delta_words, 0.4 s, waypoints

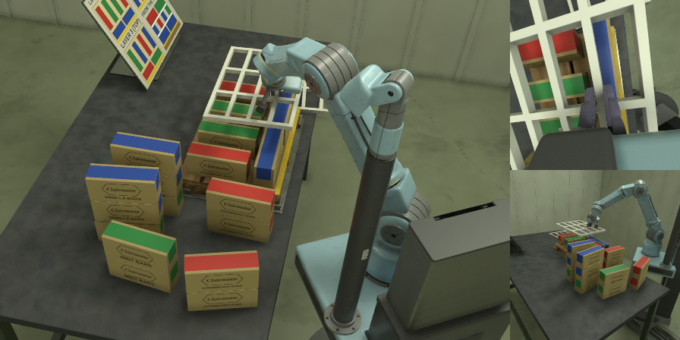R 89 1120 1438, 10 87 48, 98 0 -19, 12. Base. Camera 2072, 2 71 70, 100 -3 0

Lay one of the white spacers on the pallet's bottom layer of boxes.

R left 42 down 29 near 69 cw 1 close 12 B500500500
